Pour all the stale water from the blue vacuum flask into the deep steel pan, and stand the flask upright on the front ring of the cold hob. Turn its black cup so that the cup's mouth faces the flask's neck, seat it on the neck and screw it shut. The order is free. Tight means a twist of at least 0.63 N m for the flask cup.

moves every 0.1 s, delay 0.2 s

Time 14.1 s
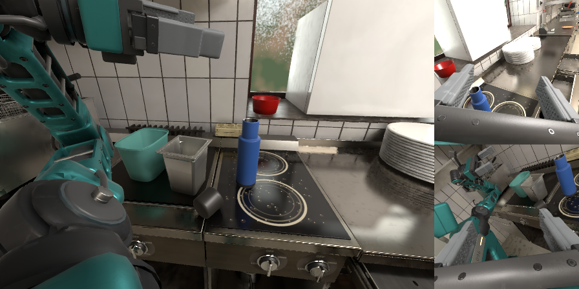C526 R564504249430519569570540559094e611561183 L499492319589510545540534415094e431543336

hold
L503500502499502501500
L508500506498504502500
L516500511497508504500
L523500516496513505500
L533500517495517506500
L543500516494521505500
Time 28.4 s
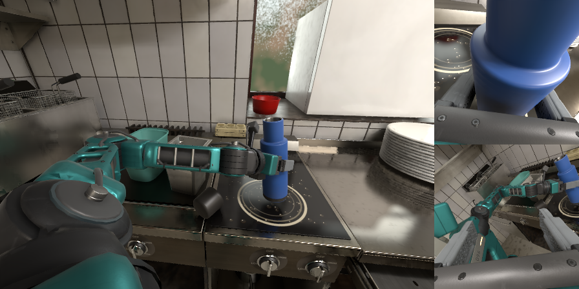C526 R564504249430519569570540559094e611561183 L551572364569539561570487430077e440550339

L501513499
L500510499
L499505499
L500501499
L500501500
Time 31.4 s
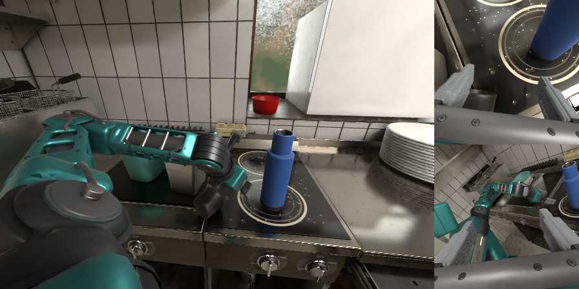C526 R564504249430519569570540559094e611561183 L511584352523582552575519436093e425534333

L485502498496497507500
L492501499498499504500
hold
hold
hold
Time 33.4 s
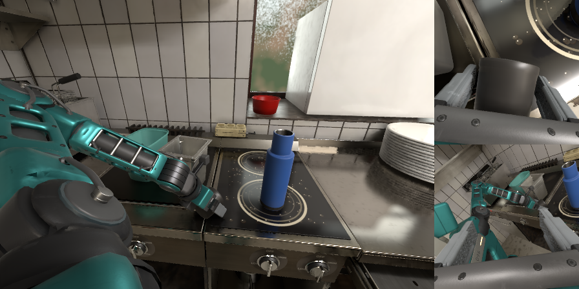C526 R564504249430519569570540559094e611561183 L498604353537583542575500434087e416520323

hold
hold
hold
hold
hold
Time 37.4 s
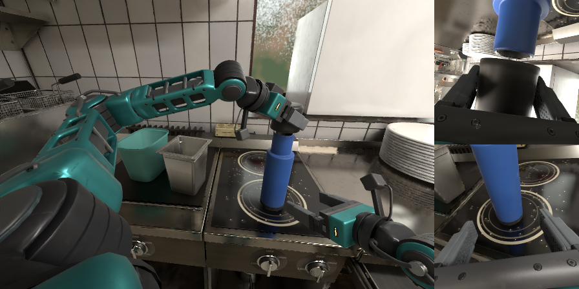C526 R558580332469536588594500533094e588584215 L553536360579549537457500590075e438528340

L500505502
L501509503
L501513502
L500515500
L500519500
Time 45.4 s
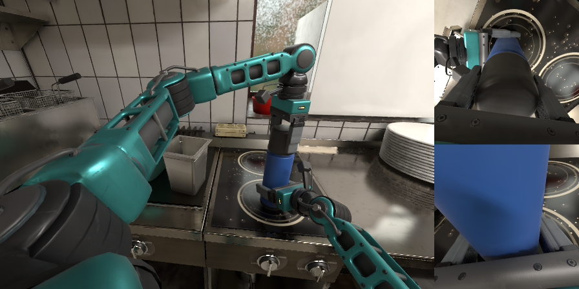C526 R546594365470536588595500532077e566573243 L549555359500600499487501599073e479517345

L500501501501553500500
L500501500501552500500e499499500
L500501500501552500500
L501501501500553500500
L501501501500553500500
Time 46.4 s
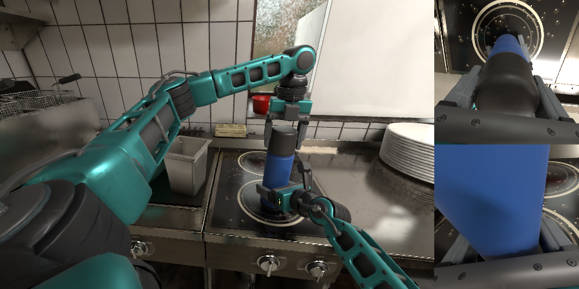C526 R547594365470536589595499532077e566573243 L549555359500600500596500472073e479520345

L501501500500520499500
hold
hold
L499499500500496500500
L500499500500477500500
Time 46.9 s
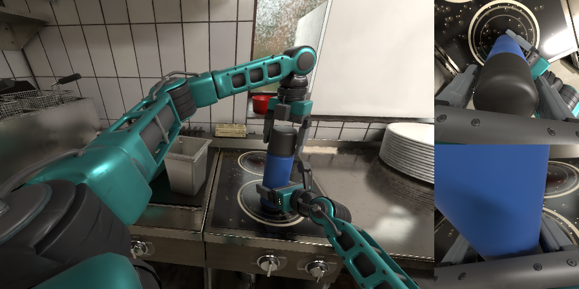C526 R546594365470536588595500532077e566573243 L549556359500600500569500427086e479520345

L500500500500457500500
L500500500500448500500
L500500500500450500500e498496499
L500500500500468500500
hold
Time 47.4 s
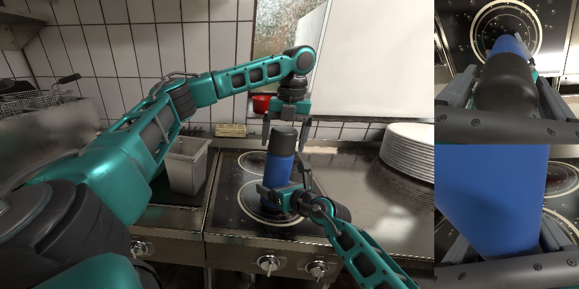C526 R546594365470536588595500532077e566573243 L549555359500600500596500473086e479520345

hold
L500500500500500500474
hold
hold
hold
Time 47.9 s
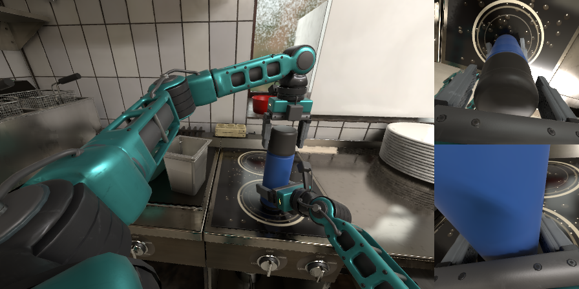C526 R546594365470536588595500532077e566573243 L549555359500600500600500501086e479519345

hold
hold
hold
hold
L500501500500521500500
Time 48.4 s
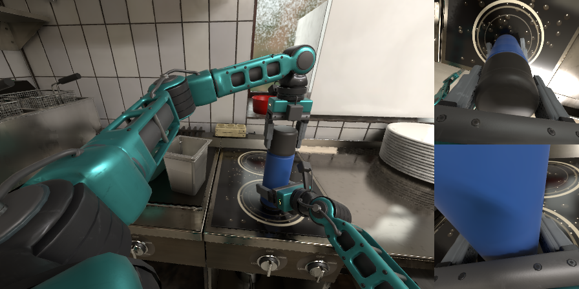C526 R546594365470536588595500532077e566573243 L549555359500600500600500501073e479519345

L500501500500543500500
L500501500500550500500
L500501500500549500500e500500500
L500501500500541500500
L500500500500533500500
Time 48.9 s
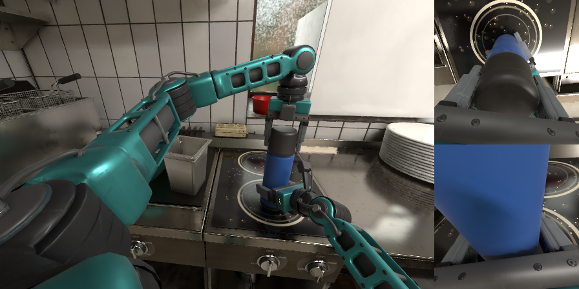C526 R546594365470536589595500532077e566573243 L549555359500600500584500445073e479520345

L500500500500527500500
L500501499500522500500
L500501498500514501500
hold
hold
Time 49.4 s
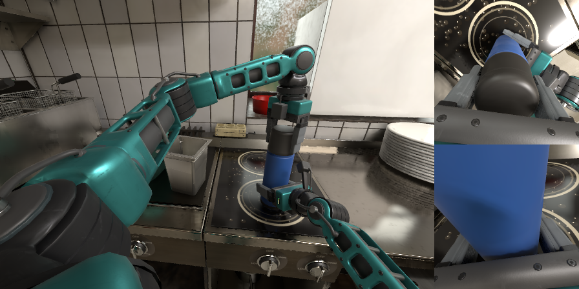C526 R547594366473535590596499529078e566573243 L549555359501600500551500414073e479520345

hold
R498500497499496500516 L499500499500505500521
hold
hold
hold
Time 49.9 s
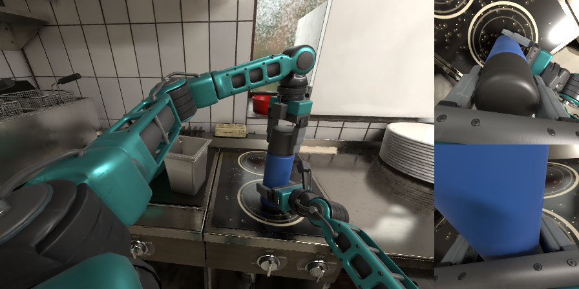C526 R547594366473535590596499528078e566573243 L549555359501600500550500413073e479521345

hold
hold
R501498496 L500496500
R504496489 L500489500
R507492479 L500478500
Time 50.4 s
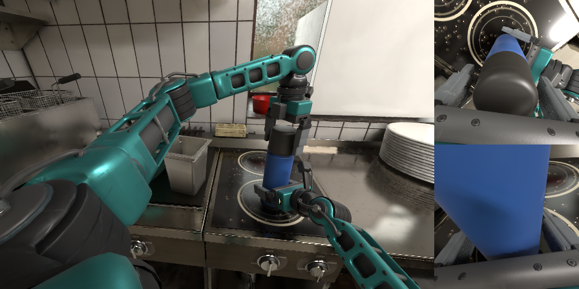C526 R547594365470536589595500532094e566573243 L549555359500600500547500411094e479521345

R511487469 L499467499
R513485462 L497462496503500498500e498480495
R513484461 L494464492507500494500e483476495
R510486467 L491472491508500493500
R507490477 L493482493506500495500
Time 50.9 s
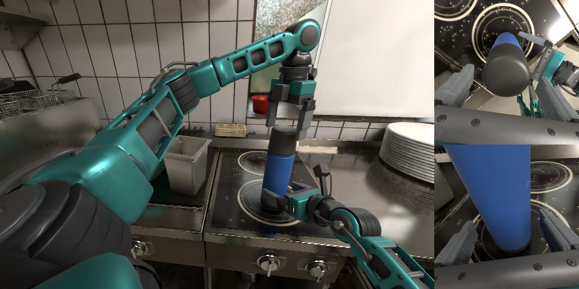C526 R551589352470536589595500532094e577580231 L548542358502600502546501411094e480514343

R505495487 L497491497503500497500
L499496499
hold
hold
hold
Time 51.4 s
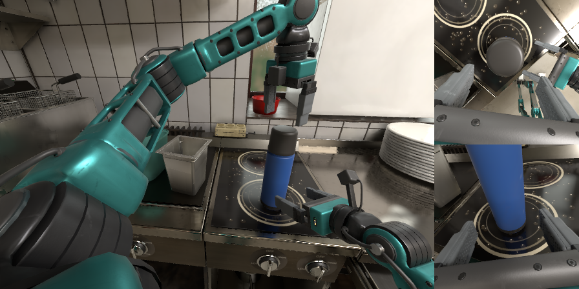C526 R555584341470536589595500532094e584583222 L545533355510599511547505412094e473510343

hold
hold
hold
hold
hold
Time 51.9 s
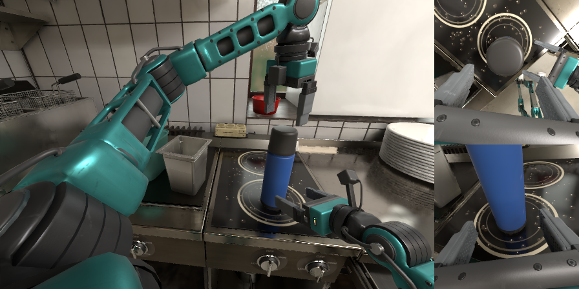C526 R555584341470536589595500532094e584583222 L545533355510599511547505412094e474510343

hold
hold
hold
hold
hold
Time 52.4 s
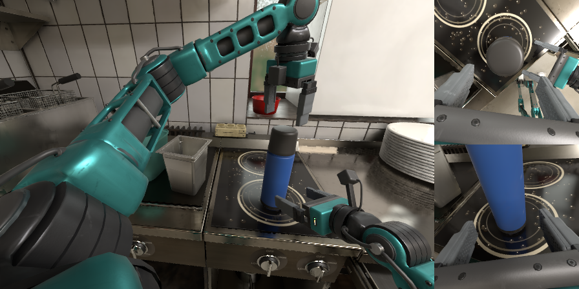C526 R555584341470536589595500532094e584583222 L545533355510599511547505412094e474510343

hold
hold
hold
hold
hold
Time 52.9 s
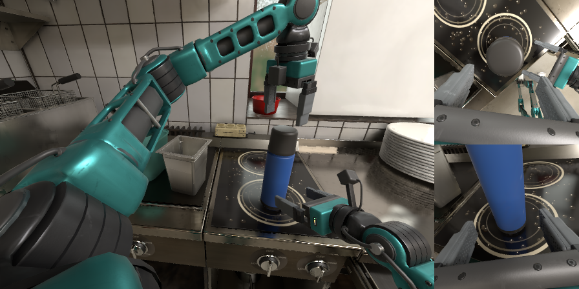C526 R555584341470536589595500532094e584583222 L545533355510599511546505412094e474510343

done
